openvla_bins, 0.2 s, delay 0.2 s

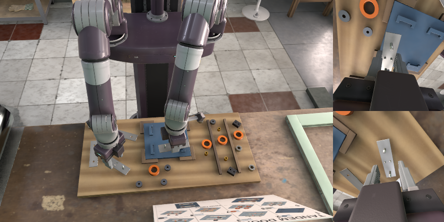R -184 168 922, -3 61 79, -54 66 -53, 44. L 26 120 939, -2 56 83, -23 -81 54, 29. Base. Camera 899, 3 -62 -79

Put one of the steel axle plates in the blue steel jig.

128 128 128 128 128 128 119 126 135 138 129 130 130 1 128 128 128
